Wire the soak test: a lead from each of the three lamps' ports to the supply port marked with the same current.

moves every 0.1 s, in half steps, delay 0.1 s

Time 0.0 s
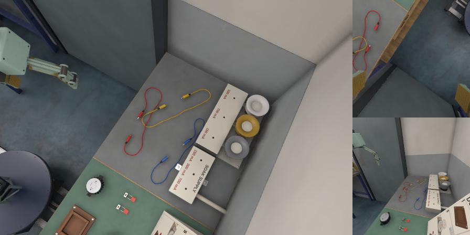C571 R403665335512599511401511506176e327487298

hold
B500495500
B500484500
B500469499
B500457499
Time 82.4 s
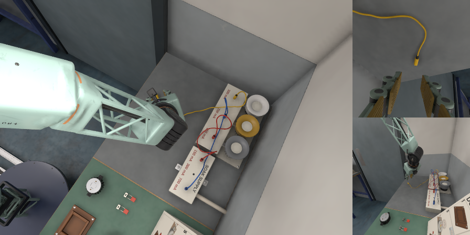C571 R487714347486576563405508470044e432556280

R500526507509502515500
R500518504505502509500
R499506503504502502500
R500504500
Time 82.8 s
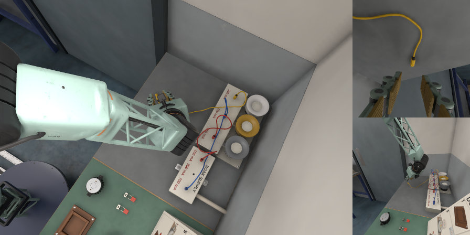C571 R487719349479571567404500471044e436563279

hold
hold
R497506507500500500480
R497516514
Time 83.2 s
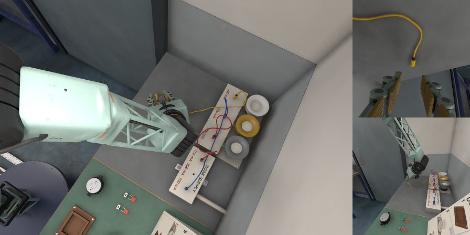C571 R487719349480571568404500471044e436564279

R495532522
R495546522
R496550516
R498546508
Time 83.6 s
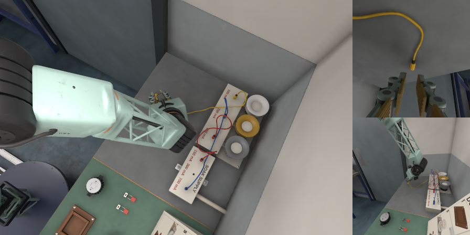C571 R486727353479571568404500471024e438571283

R499530503
R498520501
hold
R500502500500500500500
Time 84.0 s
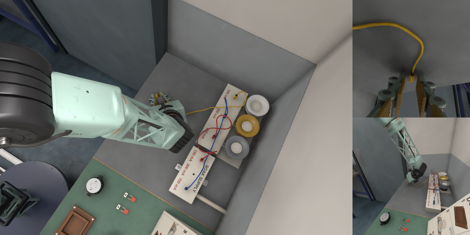C571 R486733354479570568404500471024e440574283

hold
hold
R500502500500500500490
R500502500500500500490
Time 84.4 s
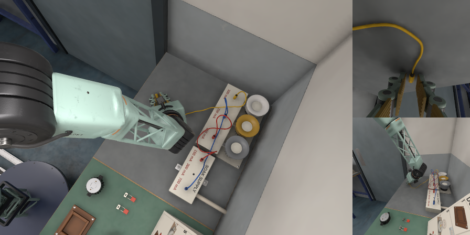C571 R486733354479570568404500471024e440575283

R500502500500500500490
R498500501500500500486
hold
hold
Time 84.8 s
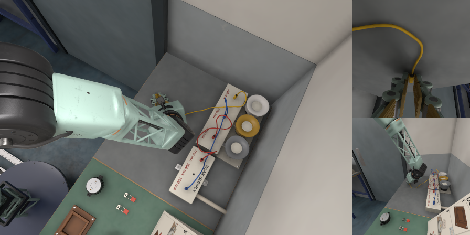C571 R486733354479570568404500471012e440575283

hold
hold
R500496500
R502488499
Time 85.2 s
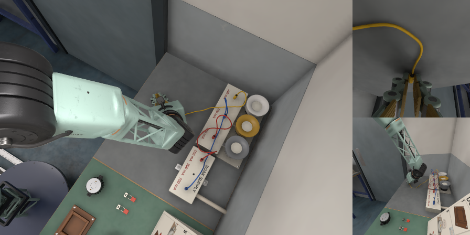C571 R485733354479570568404500471011e440574283

R501472497498500497500
R500454493497498490500
R501440483490496483500
R506432471484492477500
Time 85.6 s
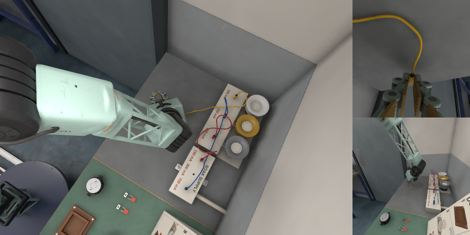C571 R486724352484573566405506470011e435563283

R506434459482490474500
R508442451479492473500
R511452444478492471500
R513458441476490472500
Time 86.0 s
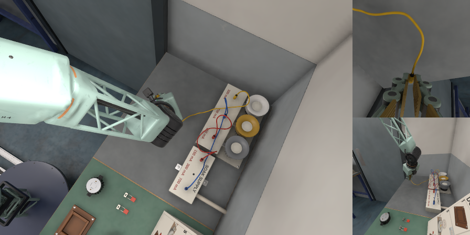C571 R488711342498583555410522463011e424543281

R514466438474490473500
R513472436474490473500
R514478435473490474500
R516482434473490474500
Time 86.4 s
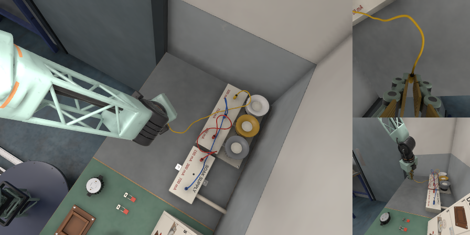C571 R490705329510590543418532453011e417533279

R517488436473490474500
R517492436470490474500
R519494435470490474500
R517498436469488477500
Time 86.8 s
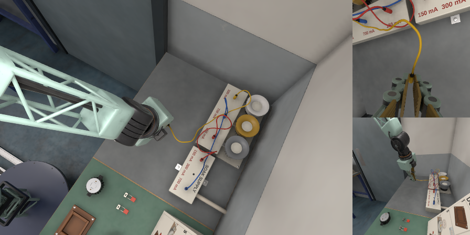C571 R495702313527593526430537439011e409524278

R517502436470488478500
R521506438470488478500
R520512436469488477500
R521514438468486478500
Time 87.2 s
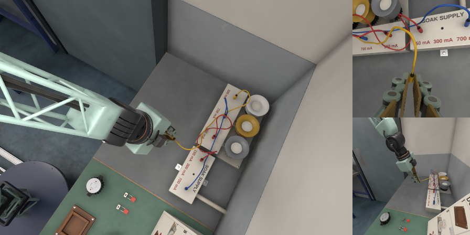C571 R500702300540591510443533425011e408523278

R520520436469486479500
R523520437469486479500
R526522439469486479500
R529526445467486480500
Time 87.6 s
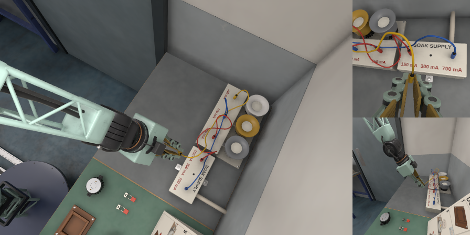C571 R505705287552585497457523413011e411526279

R532530448468486482500
R535532453468486482500
R535530462472488484500
R533530473477490486500
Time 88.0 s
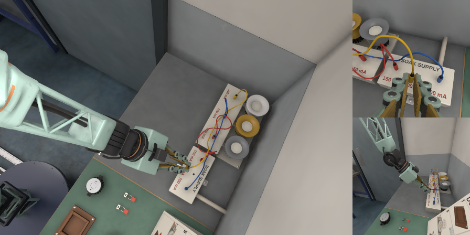C571 R512711277563577486469507405011e419536280

R526524482484492489500
R518518491489494493500
R510510497492498495500
hold
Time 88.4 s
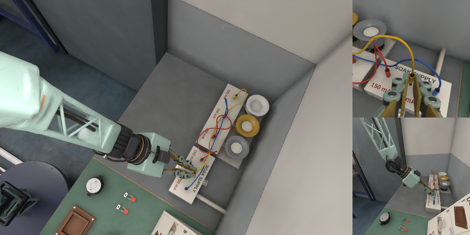C571 R516715274568571482474500403011e423542281

hold
hold
R500508500
R502514499
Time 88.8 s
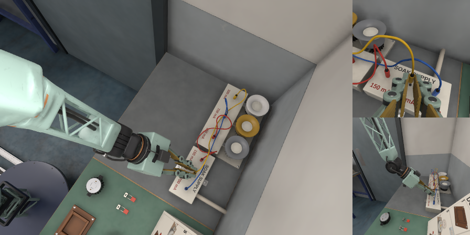C571 R516715274568571481474500404011e423543282

R502516499
R500514500
R500514500
R500516500
